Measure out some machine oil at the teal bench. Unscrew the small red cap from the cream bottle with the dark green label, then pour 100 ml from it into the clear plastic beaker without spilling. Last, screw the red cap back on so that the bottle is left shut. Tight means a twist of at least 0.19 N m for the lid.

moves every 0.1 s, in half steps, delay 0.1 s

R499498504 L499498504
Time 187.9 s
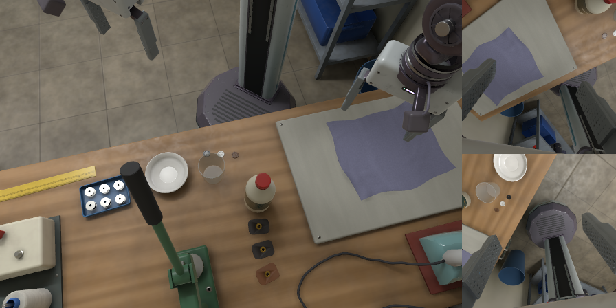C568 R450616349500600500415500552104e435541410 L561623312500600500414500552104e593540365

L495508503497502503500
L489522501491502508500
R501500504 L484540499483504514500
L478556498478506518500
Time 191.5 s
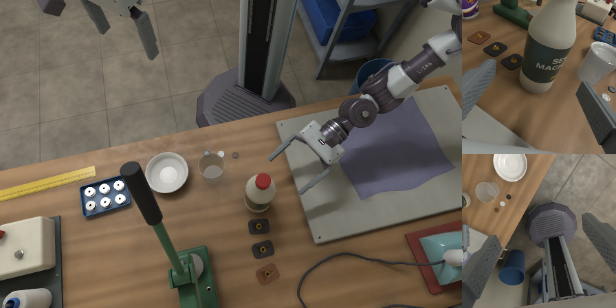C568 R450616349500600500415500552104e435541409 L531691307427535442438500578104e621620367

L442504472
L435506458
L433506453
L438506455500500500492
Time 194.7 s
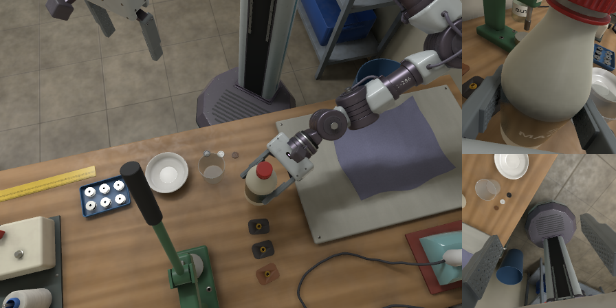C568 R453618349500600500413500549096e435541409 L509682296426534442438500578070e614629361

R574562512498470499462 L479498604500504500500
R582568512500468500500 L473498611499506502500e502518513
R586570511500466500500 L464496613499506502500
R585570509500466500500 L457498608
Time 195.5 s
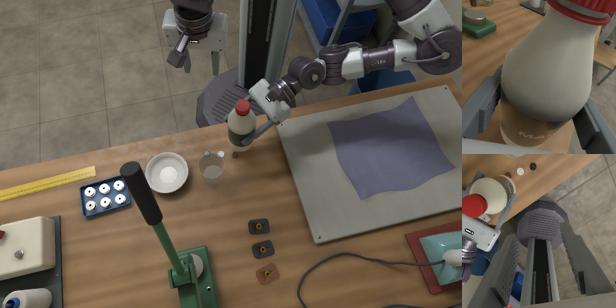C568 R485646352500600500400500506050e447555395 L495682338423535447443500582070e610646370

R546536507500480500500 L464496556
R536528506498486499500e524528482 L473496542500502500500
R520516504e510522488 L484498526500502500500
Re504514493 L492498512
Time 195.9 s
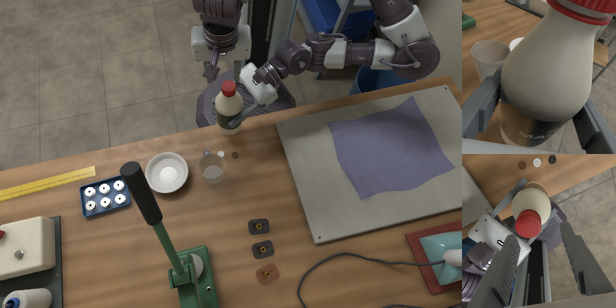C568 R494653352500600500400500494050e451560392 L489682348422534448444500583070e606655375

R499498504500500500500
R499498504
hold
R499506504
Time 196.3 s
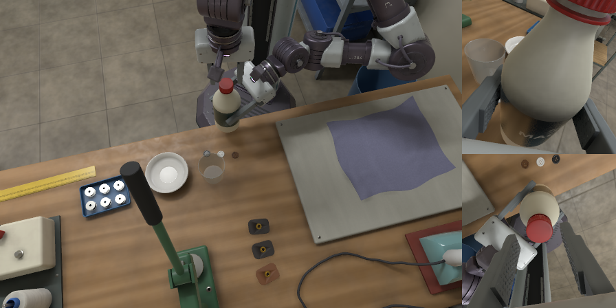C568 R494653352500600500400500494050e452560392 L488682348422534448445500583070e606655375

R499520504
R499532504
R499536504
R499526504e497526489
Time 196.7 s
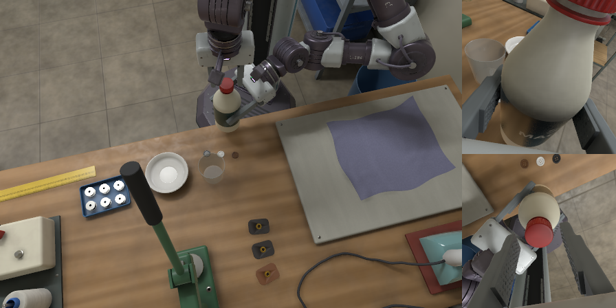C568 R494657352500600500400500494050e451563391 L488682348422534448445500583070e606655375

R501514504e498520491
hold
R499498504
R499496504500500500469
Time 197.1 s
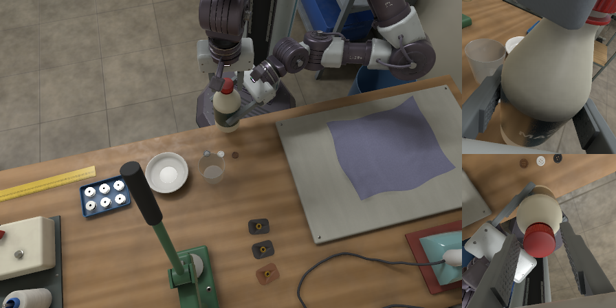C568 R494661352500600500400500494050e451566389 L488682348422534448445500583070e606655375

hold
hold
hold
hold
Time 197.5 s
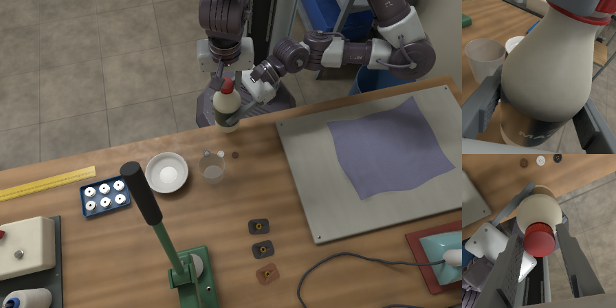C568 R494661352500600500400500494033e451566389 L488682348422534448445500583070e606655375

hold
hold
hold
R499500504500488500500
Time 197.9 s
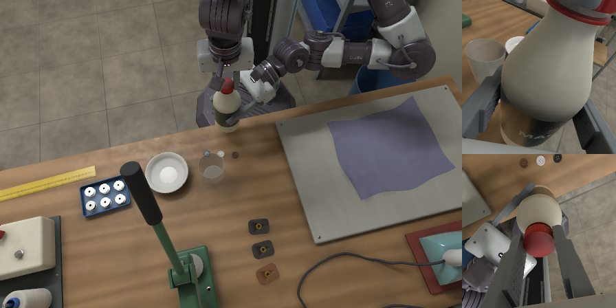C568 R494661352500600500400500494032e451566389 L488682348422534448445500583070e606655375

R499498504498468499500
R499498504500438500500
R499498504500408500500
R499498504500390500500e518474510
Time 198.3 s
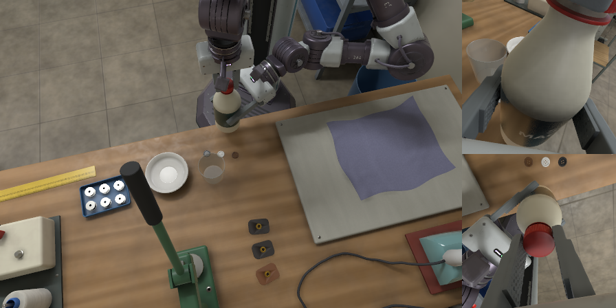C568 R494661352500600500404500473032e451565390 L488682348422534447444500583070e606656376

R501498504498384499500
R501498504498382499500
R501498504500382500500e522474511
R499498504500384500500
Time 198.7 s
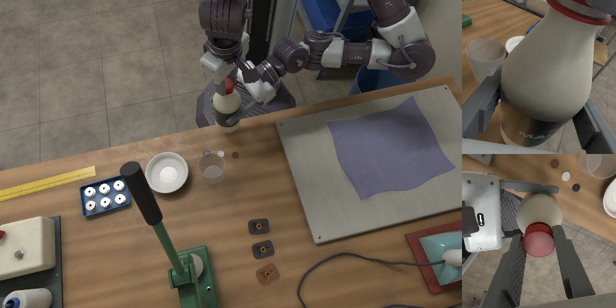C568 R494661353500600500459500409032e455558392 L488682348422534448445500583070e606655375

R499496502501382498500e511490505
R501498504501384498500e499506498
R499498504501384498500e499506498
R499498504501384498500e501502498
